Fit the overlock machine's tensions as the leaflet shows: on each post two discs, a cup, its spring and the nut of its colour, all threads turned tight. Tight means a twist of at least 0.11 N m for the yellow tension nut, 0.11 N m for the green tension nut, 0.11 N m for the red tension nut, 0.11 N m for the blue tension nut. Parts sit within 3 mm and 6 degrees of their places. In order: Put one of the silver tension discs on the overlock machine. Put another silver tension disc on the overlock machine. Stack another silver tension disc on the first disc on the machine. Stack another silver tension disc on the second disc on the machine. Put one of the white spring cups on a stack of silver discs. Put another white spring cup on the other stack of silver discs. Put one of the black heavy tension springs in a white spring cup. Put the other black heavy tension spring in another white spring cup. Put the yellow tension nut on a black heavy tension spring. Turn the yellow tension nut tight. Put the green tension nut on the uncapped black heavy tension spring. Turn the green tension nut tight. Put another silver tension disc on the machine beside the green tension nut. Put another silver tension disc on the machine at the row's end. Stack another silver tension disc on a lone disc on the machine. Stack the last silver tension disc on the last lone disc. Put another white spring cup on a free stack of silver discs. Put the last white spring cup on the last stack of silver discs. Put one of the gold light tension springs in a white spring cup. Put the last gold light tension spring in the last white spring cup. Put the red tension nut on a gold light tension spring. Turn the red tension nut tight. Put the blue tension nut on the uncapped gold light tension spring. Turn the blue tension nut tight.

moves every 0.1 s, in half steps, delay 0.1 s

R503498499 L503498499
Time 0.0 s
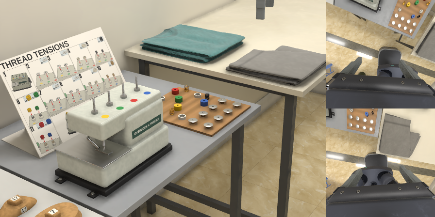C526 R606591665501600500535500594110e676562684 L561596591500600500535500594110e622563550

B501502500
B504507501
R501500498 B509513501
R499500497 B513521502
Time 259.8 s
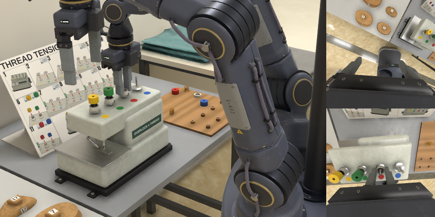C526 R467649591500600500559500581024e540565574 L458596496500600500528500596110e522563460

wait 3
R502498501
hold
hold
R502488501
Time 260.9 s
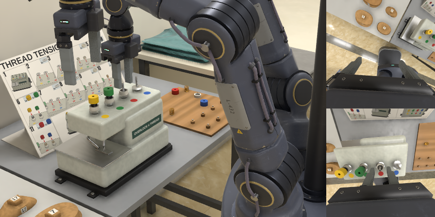C526 R468640592499600500559500581035e543564575 L458596496500600500528500596110e522563460

R546476577
R554500595e528492534
R556510596
R556518596
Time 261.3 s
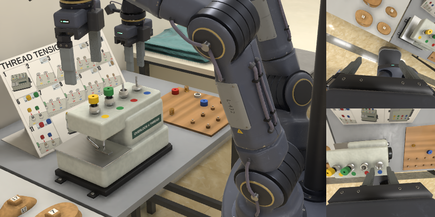C526 R480638612499600500559501581035e550562582 L458596496500600500528500596110e522563460

R558522596
R556528596
R555532593
R552540590
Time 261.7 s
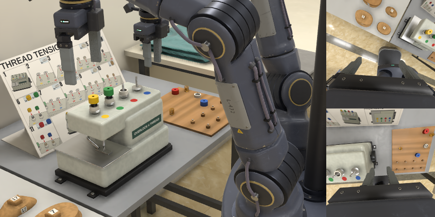C526 R491645632500600500559501581035e554562590 L458596497500600500528500596110e522563460

R553544588
R550548583
R550550585
R550554585
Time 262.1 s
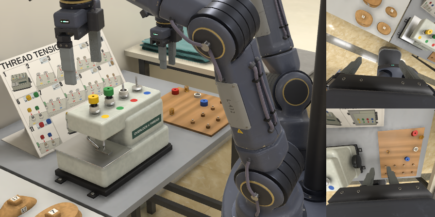C526 R501655650500600499559501581035e551565597 L458596497500600500528500596110e522563460

R549554582
R549556582
R549556582503500499500e463532542
R550556585
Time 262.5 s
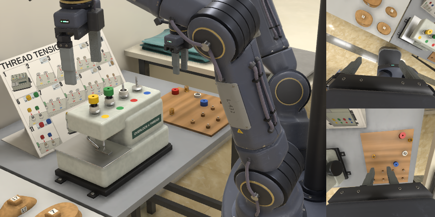C526 R510666665500600499559500581035e545570606 L458595497500600500528500596110e522563460

R550556585
R550556583
R546556577
R537558563
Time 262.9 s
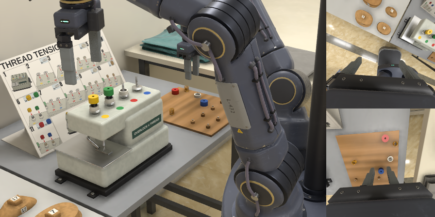C526 R521680684500600500559500581035e540580618 L458595497500600500528500596110e522563459

R525560541
R514546520
R506528507
R501512498
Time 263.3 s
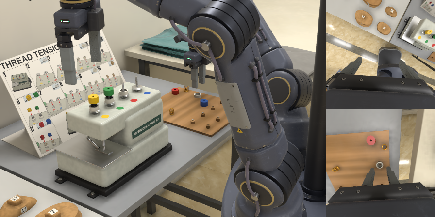C526 R524689689500600500559500581035e539586625 L458595497500600500528500596110e522563460

R501508498
R501502498
hold
hold
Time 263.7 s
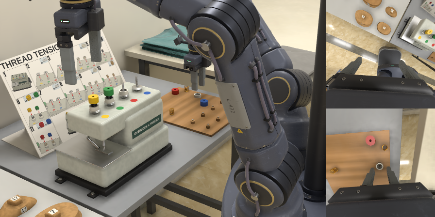C526 R523690689500600500559500581035e538587625 L458595497500600500528500596110e522563460

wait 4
R501498496
hold
hold
hold
R499504497
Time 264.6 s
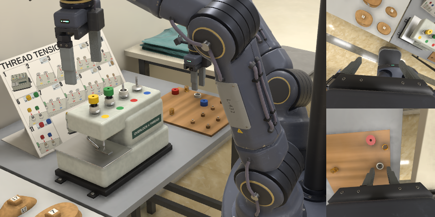C526 R524690688500600500559500581035e538586625 L458595497500600500528500596110e522563460

R498512495
R500524496
R501532496
R501530498
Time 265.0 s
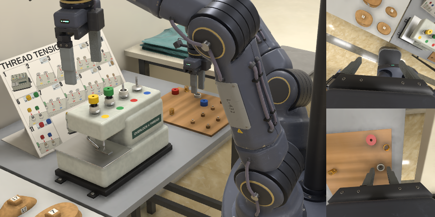C526 R523695688500600500559500581035e537589626 L458595497500600500528500596110e522563460

R501520498
hold
hold
hold
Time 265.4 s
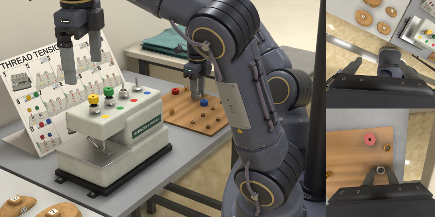C526 R523697688500600500559500581035e537590627 L458595497500600500528500596110e522563460

R501498498500500500481
hold
hold
hold
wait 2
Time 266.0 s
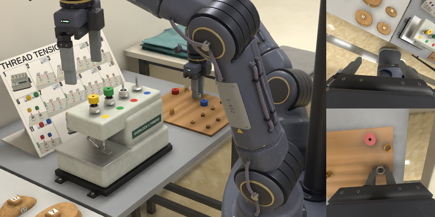C526 R523697688500600500559500581024e536590627 L458595497500600500528500596110e522563460

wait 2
R501486498500500500490
R499470497
R496444488e505472474
R488426474e508460460
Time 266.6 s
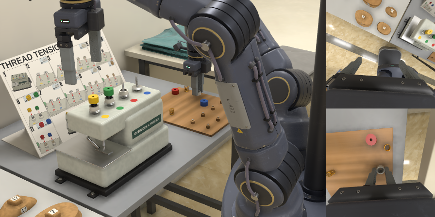C526 R522689686500600500559500581024e537587624 L458595497500600500528500596110e522563460

R474422450e511450447
R463428429e514446439
R457432416e516446433
R455434413
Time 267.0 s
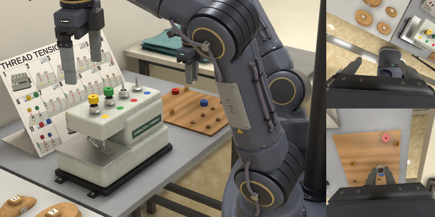C526 R515676674500600501559500581024e541576612 L458595497500600500528500596110e522563460

R454436411
R455436413
R454434412
R454434412
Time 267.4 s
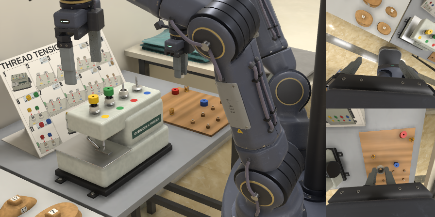C526 R504661653500600501559499581024e547567600 L458596497500600500528500596110e522563460

R455438415
R455436415
R455438415e520486465
R454440412e513488466
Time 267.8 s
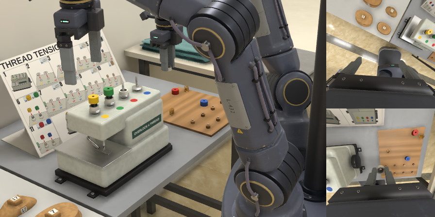C526 R495649638500600501559499581024e553563592 L458596497500600500528500596110e522563460

R453444408e505492468
R451448407e501494468
R450456405e491498467
R448464404e483498464
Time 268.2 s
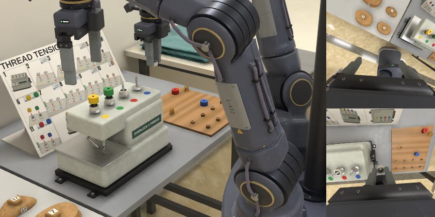C526 R483638616500600501559499581024e554561585 L458596497500600500528500596110e522563460

R454480411e477502464
R462494424
R477508453
R488514476
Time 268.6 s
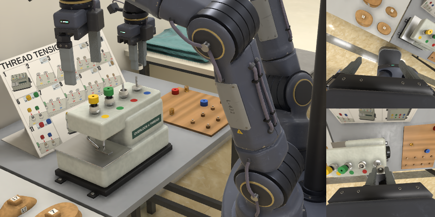C526 R476637603501600501559499581024e549562579 L458596496500600500528500596110e522563460

R498512495
R501508498499500502500
hold
hold
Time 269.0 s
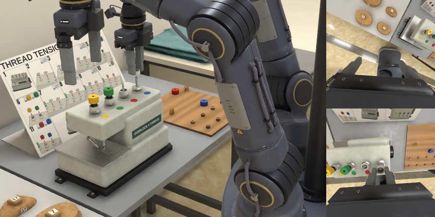C526 R476639602500600500559500581024e549562579 L458596497500600500528500596110e522563460

hold
hold
hold
R503500503
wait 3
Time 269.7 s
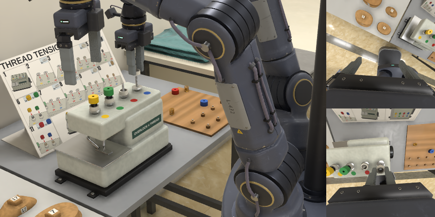C526 R476639603500600500559500581024e549562579 L458596496500600500528500596110e522563460

hold
R503500499
R503504499
R503508499
R503510499
R503508499
